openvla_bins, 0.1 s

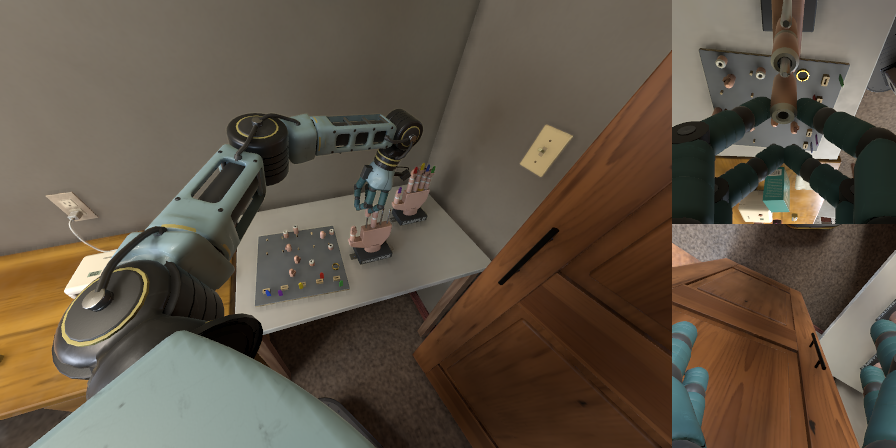R 364 -15 80, 0 70 71, -78 -45 44, 112, tips 19 -66 131, 19 66 131, -19 66 131, -19 -66 131. L 78 -51 632, -30 71 64, 28 71 -65, 12, tips 18 14 130, 19 -14 131, -19 -6 128, -19 6 128. Base. Head 39 46. Camera 652, 0 -70 -72

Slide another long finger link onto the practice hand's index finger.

128 128 128 128 128 128 255 128 128 128 128 128 128 128 128 128 128 128 128 128 134 135 128 128 128 0 128 128 128 128 128 128 128 128 128 128 128 128 128 128 128 128 128
